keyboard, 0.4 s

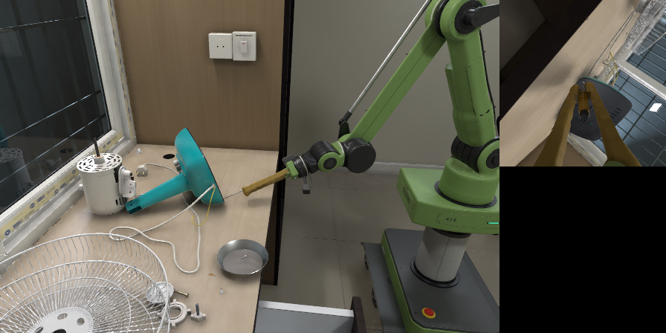R -6 561 922, -91 36 -18, -11 -65 -75, 10. Camera 606, 0 46 89, 100 0 0

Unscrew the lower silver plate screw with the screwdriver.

> a1 r5 s2 k37 e15 l7 x10
